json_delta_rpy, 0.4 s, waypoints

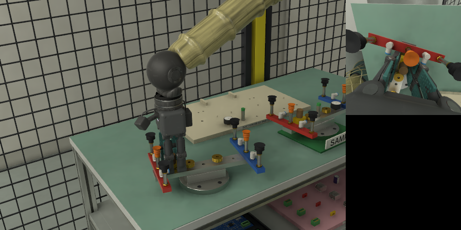R 791 251 70, 0 0 -100, 74 -68 0, 28. Base. Camera 298 936 570, 53 -75 -41, -83 -55 -7

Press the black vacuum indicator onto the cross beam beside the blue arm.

{"arm": {"position": {"x": 0.3, "y": 0.1, "z": 15.7}, "rotation": {"roll": -0.1, "pitch": -0.1, "yaw": -0.1}}}
